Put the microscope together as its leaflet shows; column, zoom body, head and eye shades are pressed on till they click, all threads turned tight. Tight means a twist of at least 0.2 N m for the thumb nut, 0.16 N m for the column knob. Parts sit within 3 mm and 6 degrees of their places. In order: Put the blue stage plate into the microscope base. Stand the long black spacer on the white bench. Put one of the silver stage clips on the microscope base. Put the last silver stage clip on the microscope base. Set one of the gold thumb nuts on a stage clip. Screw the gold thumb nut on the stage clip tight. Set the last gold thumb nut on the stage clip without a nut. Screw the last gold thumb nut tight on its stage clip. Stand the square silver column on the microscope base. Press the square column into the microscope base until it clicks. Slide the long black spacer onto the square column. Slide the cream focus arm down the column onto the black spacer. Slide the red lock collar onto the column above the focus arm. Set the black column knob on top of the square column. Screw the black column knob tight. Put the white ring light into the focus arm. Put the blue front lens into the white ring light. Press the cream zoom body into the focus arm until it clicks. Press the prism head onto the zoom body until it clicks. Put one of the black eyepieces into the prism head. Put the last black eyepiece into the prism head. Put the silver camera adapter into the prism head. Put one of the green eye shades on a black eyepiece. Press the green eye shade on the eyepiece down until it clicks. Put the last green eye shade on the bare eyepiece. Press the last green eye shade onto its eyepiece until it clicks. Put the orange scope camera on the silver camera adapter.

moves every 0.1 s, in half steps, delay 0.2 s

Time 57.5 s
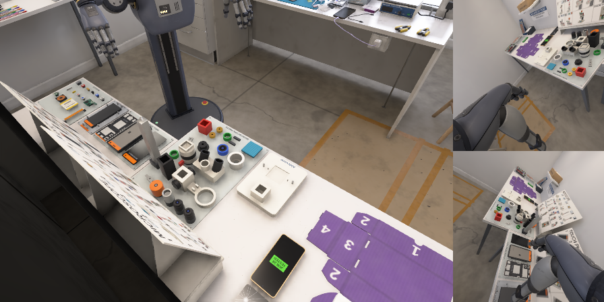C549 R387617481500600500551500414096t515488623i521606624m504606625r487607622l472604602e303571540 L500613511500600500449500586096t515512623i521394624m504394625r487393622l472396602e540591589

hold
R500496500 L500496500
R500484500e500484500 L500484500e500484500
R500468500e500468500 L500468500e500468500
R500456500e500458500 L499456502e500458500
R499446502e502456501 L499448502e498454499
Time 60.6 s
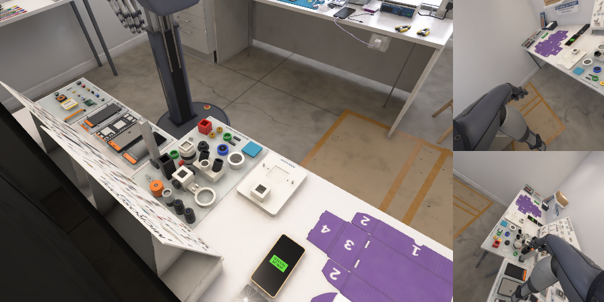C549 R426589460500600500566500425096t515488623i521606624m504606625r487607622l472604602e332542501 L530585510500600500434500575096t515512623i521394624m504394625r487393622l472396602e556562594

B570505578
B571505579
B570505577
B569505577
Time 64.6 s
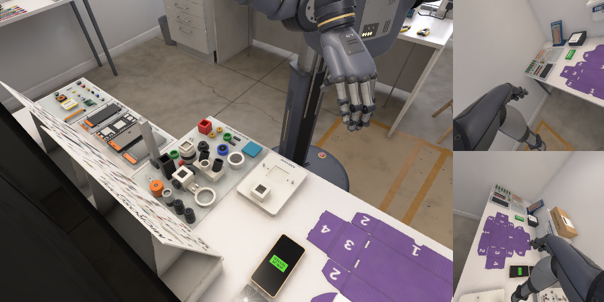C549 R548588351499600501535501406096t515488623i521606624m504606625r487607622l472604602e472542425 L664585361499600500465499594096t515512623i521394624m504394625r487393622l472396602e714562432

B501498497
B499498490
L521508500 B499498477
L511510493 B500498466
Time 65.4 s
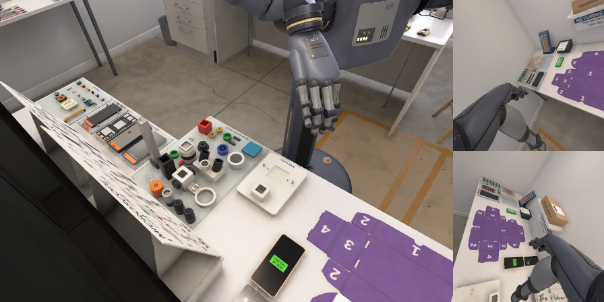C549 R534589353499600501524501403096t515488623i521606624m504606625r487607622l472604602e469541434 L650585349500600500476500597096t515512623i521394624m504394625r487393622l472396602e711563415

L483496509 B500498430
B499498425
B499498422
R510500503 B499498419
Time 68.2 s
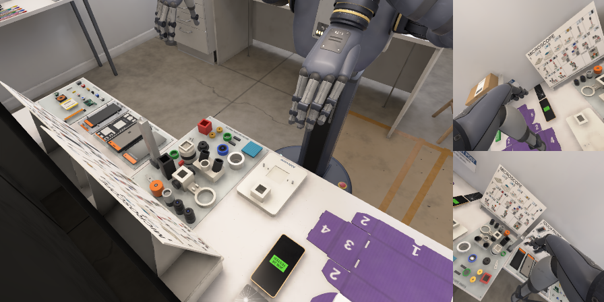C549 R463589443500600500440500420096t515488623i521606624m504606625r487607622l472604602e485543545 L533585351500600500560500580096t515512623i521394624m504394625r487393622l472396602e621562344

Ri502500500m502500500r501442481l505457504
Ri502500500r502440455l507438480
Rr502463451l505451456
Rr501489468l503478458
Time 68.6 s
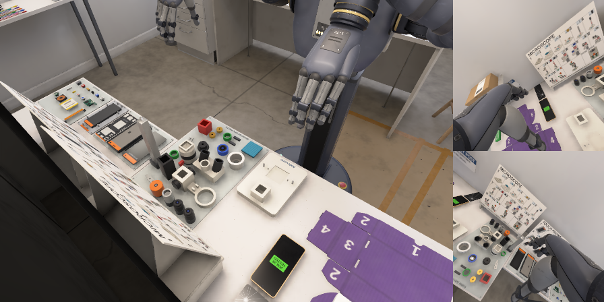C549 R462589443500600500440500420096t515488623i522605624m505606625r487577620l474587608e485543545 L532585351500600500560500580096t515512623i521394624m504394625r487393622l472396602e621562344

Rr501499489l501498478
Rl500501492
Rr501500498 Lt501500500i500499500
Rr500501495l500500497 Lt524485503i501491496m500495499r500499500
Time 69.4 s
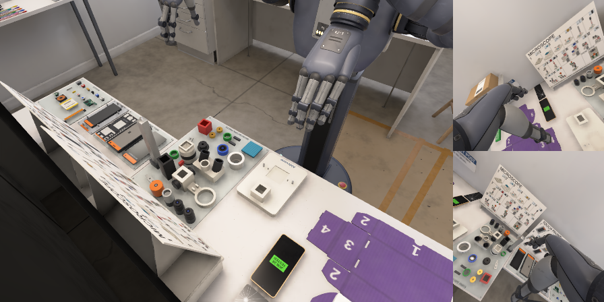C549 R463589443500600500440500420096t515488623i523606624m506606625r490540567l479539560e485543545 L533585351500600500560500580095t542497625i522387621m504387624r487390621l472395602e621562344

Lt480457475i501495494m500488490r498484486
Lt485484492i500501501m501494494r499495495l497495495
Lt492499502i495515514m500508506r500504504l499498498
Lt493515510i490545528m499549520r502535519l501513510
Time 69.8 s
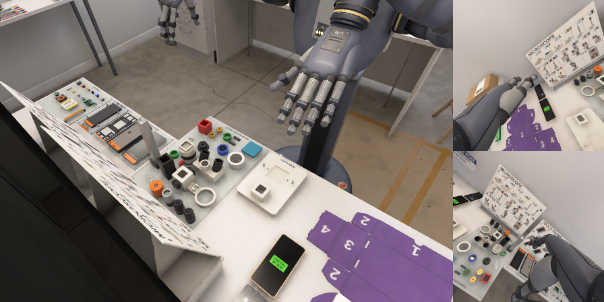C549 R463589443500600500440500420096t515488623i523606624m506606625r490540566l479539559e485543545 L533585351500600500560500580034t566403578i527358598m504352608r483359602l461380589e621562344

Lt486529512i492575526m500593501r505581508l507551515
Lt475541505i496575512m502590461r507592467l515577491
Lt470539494i499547500m503553453r505560447l514564461
Lt477529492r503519458l514527456
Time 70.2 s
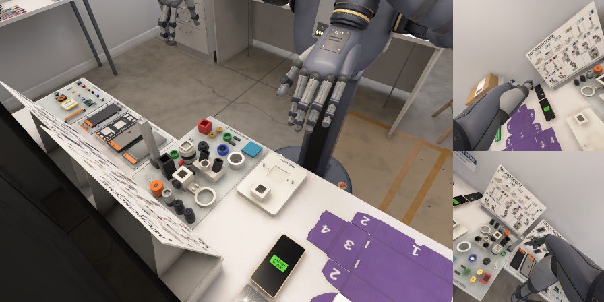C549 R463589443500600500440500420096t515488623i523606624m506606625r490540566l479539559e485543545 L533585351500600500560500580000t553414587i517400626m503404625r485399621l463397603e621562344

Lt487515495l504503477
Lt495505499m500501495r500500496
Lt498503499i501505499m500500496r500500498l500500498
R501504505 Lt499502499
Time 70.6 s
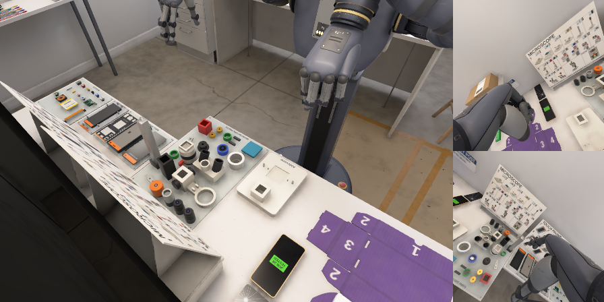C549 R463589443500600500440500420096t515488623i523606624m506606625r490540566l479539559e485543545 L533585351500600500560500580000t523453581i516447626m506456578r490460568l478461562e621562344

R500506507498498499500
R499510509498496496500
R498516511497494494500
R499522509495492493500
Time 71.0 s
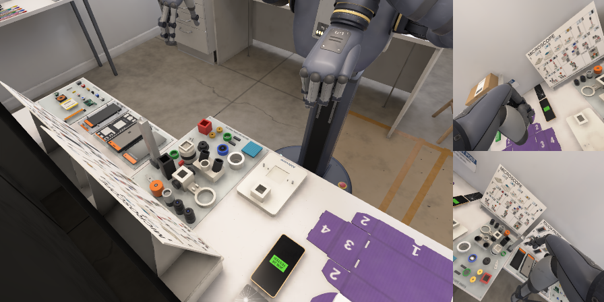C549 R462589443500600500440500420096t515488623i523606624m506606625r490540566l479539559e485544546 L533585351500600500560500580000t521456580i518453624m506456574r490460566l478461560e621562344

R502528508493490492500
R504532505492488490500e475548499
R510538499492484490500e467560497
R517542491490478489500e462568489
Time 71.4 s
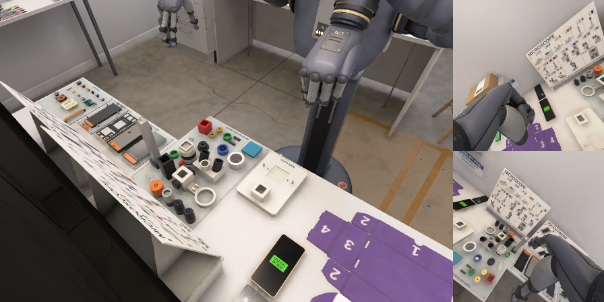C549 R462593444506600497445501416096t515488623i523606624m506606625r490540566l479539559e483550548 L533585351500600500560500580000t521456580i518453624m506456574r490460566l478461560e621562344

R522544483490474489500e456576481
R530544473490470489500e448586470
R540544463489464491500e444588461
R550542455490460494500e441582450
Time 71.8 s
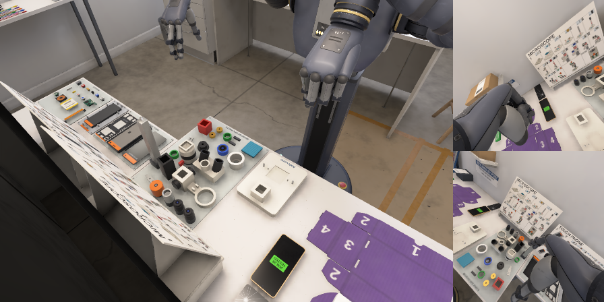C549 R465601441515598491458498409096t515488623i523606624m506606625r490540566l479539559e479562549 L533585351500600500560500580000t521456580i518453624m506456574r490460566l478461560e621562344

R555538449490458497500
R562536446489456498500
R569534445490454501500e446556422
R573530446491452504500e449540417
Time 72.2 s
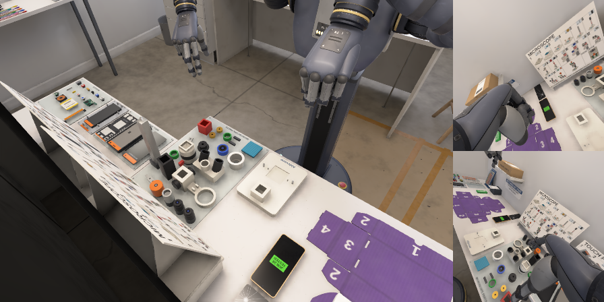C549 R475610431523597490485493401096t515488623i523606624m506606625r490540566l479539559e470576541 L533585351500600500560500580000t521456580i518453624m506456574r490460566l478461560e621562344

R575524451493452508500e453522410
R574524457494452510500e459510411
R570524464495454513500e465498413
R564524470496456514500e469486417
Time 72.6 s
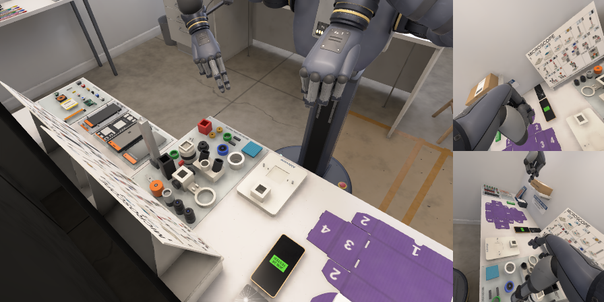C549 R490616420524597492520487403096t515488623i523606624m506606625r490540566l479539559e461583526 L533585351500600500560500580000t521456580i518453624m506456574r490460566l478461560e621562344

R555522477498460515500e475480420
R546522485500464516500e482476427 Le496504500
R540522491500468516500e488472437
R533520496501472514500e492470442
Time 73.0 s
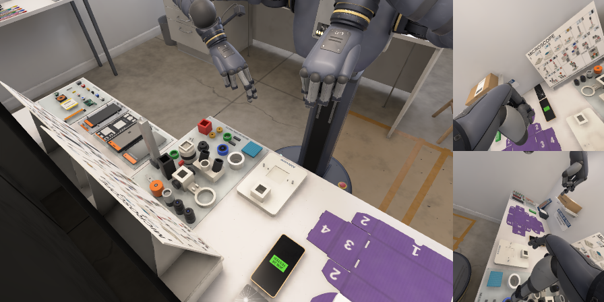C549 R503621413515599497552489415096t515488623i523606624m506606625r490540566l479539559e456581511 L533585351500600500560500580000t521456580i518453624m506456574r490460566l478461560e621562344

R524516498502476513500e494472450
R517514498501480510500e495480460
R513512501499486509500e500484465
R508508502500490507500e500488472
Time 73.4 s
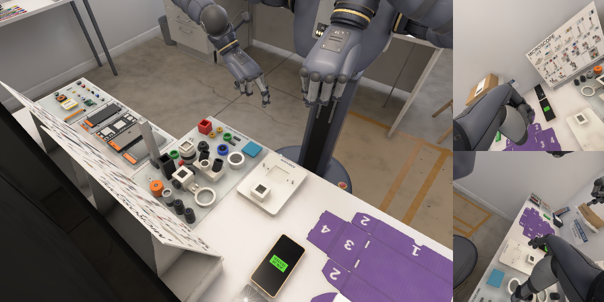C549 R510625412505600500570496428096t515488623i523606624m506606625r490540566l479539559e454574500 L533584351500600500560500580000t521456580i518453624m506456574r490460566l478461560e621562344

R505506503e499496481
hold
hold
hold
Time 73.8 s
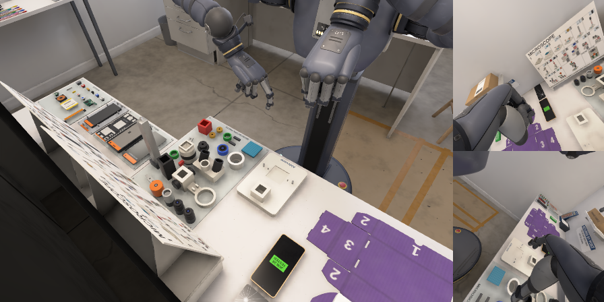C549 R511627411500600500575500434096t515488623i523606624m506606625r490540566l479539559e454571496 L533585351500600500560500580000t521456580i518453624m506456574r490460566l478461560e621562344

hold
hold
hold
R504502505
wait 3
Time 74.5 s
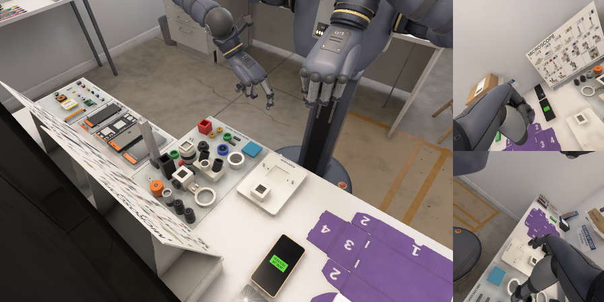C549 R511627412500600500575500434096t515488623i523606624m506606625r490540566l479539559e454571497 L533585351500600500560500580000t521456580i518453624m506456574r490460566l478461560e621562344

R502518501t500505501i500491501m500494500 L506524494496514502500
R502538501t500512501i500485501m500488500 L509548484494530506500
R504554500t500512501i501486500m500488500 L513570478492544509500
R504562500t500513500i501496500m500488500 L513578478490552513500
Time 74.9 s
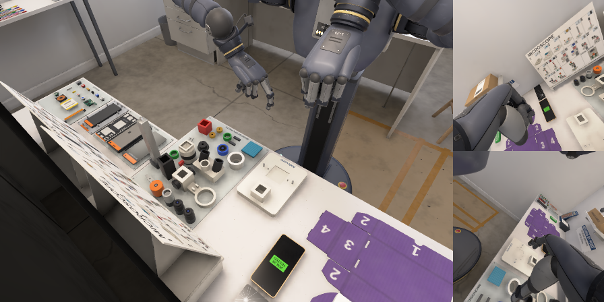C549 R511628412500600500575500434096t515489623i523603625m506605625r490540566l479539559e454572497 L533586350499600499563501578000t521456580i518453624m506456574r490460566l478461560e622563343

R503566502t500505500i500496500m500495500e497526485 L514576480491556516500
R501566503t500505500i500497500m500495500e498522480 L511568485493556517500e573560506
R501566503t500504500m500499500e496524479 L510562487494556518500
R501566503t500512500i500495500m500495499r500500498l500501498e500524477 L510558487495556516500
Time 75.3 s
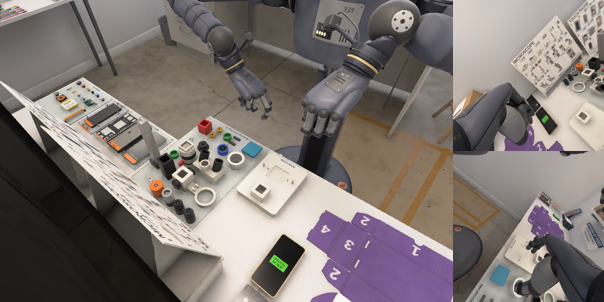C549 R512641412500600500575500434071t515504624i524591625m506590625r490540566l479539559e454577495 L535601345490599494586511550000t521456580i518453624m506456574r490460566l478461560e638577343

R502568504t500501500i500499500m501498500r499500500l500501500 L511558485497556517500
R502566501i500501500l500500501 L509556484499556518500
R502566501t500495500r500500501 L507556483502556517500
R502566504 L507556483502556517500
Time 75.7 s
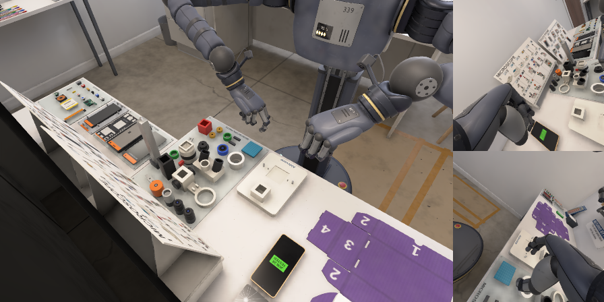C549 R512654412500600500575500434059t515512624i524585625m506586625r490540565l478539558e454582492 L536614342477597498597523511000t521456580i518453624m506456574r490460566l478461560e651586346

R502566504 L507558483503556518500
R502566501 L507562483504558516500
R502562501 L507568481507558516500
R501554503e503520479 L507574481508556514500
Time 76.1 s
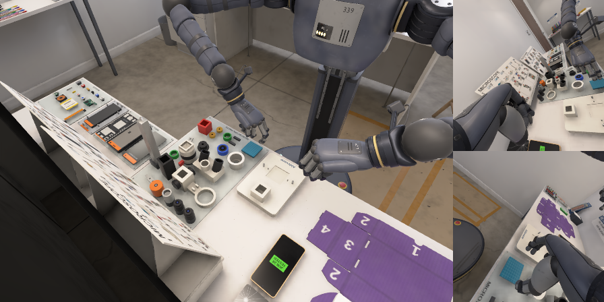C549 R511668412500600500575500434065t515507624i524587625m507587625r490540566l478539560e454588489 L537626338467594511590535473000t521456580i518453624m506456574r490460566l478461560e651597347

R502532504e503512483 L507582481508554514500
L506584482507548511500
R503502502 L506572490505532507500
L504554498502516504500
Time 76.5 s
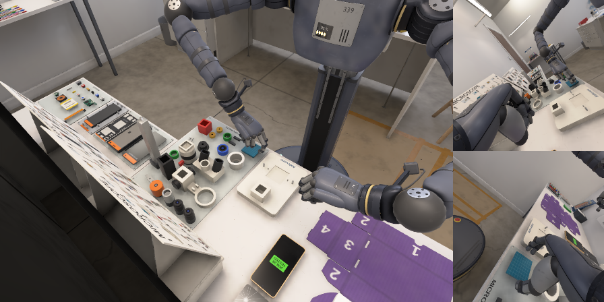C549 R511679412500600500575500434065t515507624i524587625m507587625r490540566l478539560e455593487 L538641334465589530568546443000t521456580i518453624m506456574r490460566l478461560e637608347

L503530502500506500500
hold
L503500502
hold
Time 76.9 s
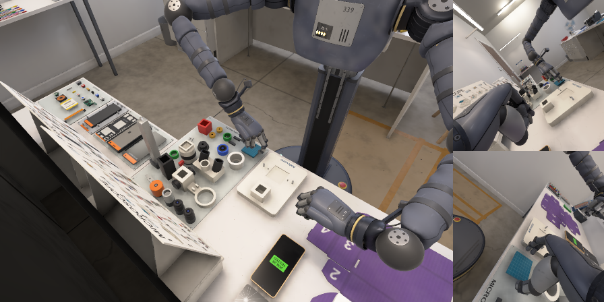C549 R511679412500600500575500434065t515507624i524587625m507587625r490540566l478539560e455593487 L539653333467586539556551435000t521456580i518453624m506456574r490460566l478461560e625613349

hold
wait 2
L503500506
hold
hold
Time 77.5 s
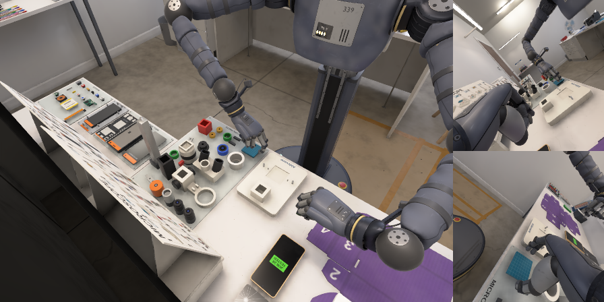C549 R511679412500600500575500434065t515507624i524587625m507587625r490540566l478539560e455593487 L539653333468587538557550435000t521456580i518453624m506456574r490460566l478461560e625613349

hold
R502512504
R501524503t500504500i500495500m500496500
R503528502t500505500m500495500
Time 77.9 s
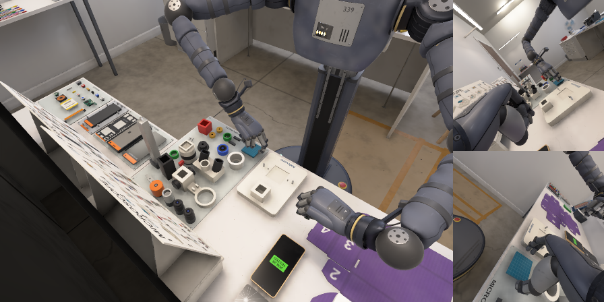C549 R511679412500600500575500434065t515507624i524587625m507587625r490540566l478539560e455593487 L539653333468587538557550435000t521456580i518453624m506456574r490460566l478461560e625613349

R503522502t500505500i500495500m500495500
R503514502t500504500i500495500m500495500
Rt500504500i500495500m500495500
Rt500499500i500495500m500495500
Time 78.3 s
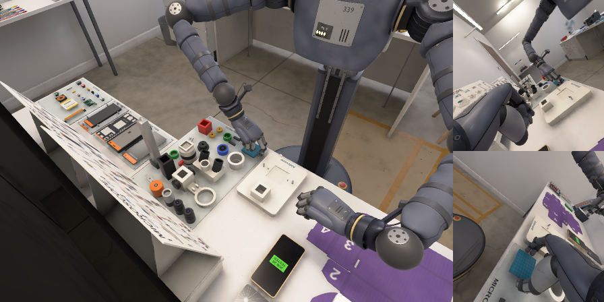C549 R511684412500600500575500434056t515511624i524583625m507582625r490540566l478539560e456596486 L539653333468587538557550435000t521456580i518453624m506456574r490460566l478461560e625613349

Rt500505500i500498500m500498500r500500499l501500499
Rt501514499i499496500m499496499r500500497l501501498
Rt501523497i499492499m499493498l501500497
Rt501523496m499491497r500500497l501500497
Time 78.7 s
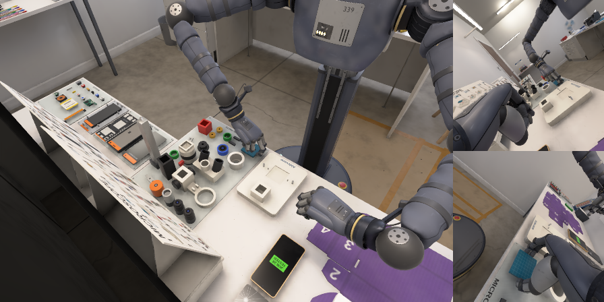C549 R511684412500600500575500434053t515510625i524579625m507579626r490540566l479539560e456596485 L539653333468587538557550435000t521456580i518453624m506456574r490460566l478461560e625613349

Rt501523496i499488498m500488497r500500497l500500497
Rr500500497
Rr500500497l500500498
R503498502r500500497l501501498
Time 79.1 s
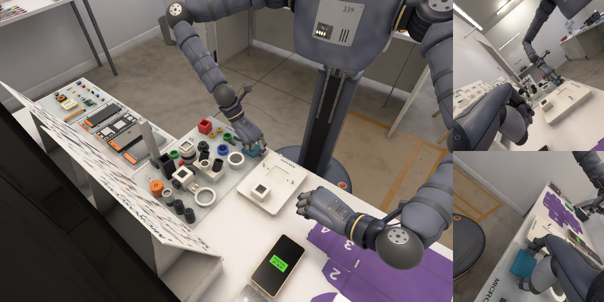C549 R511684412500600500575500434051t515514624i523580625m506580625r490540562l479539556e456596485 L539653333468587538557550435000t521456580i518453624m506456574r490460566l478461560e625613349

R506478497500512500500
R511458490500526500500r500501497l500501498
R519458479500540500500
R526468467500550500500
